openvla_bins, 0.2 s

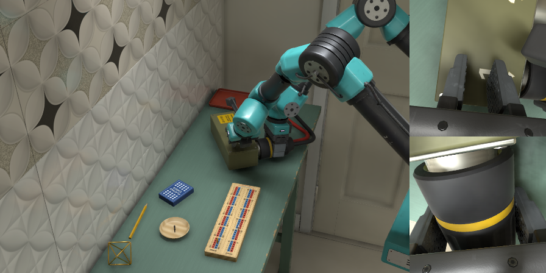R 232 37 1815, -4 89 46, -24 -45 86, 70. L 109 10 1753, -12 35 93, 97 -16 19, 26. Camera 1106, -2 -82 -57

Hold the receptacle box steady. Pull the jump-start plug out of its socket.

129 128 129 153 123 132 162 128 128 128 128 128 128 71
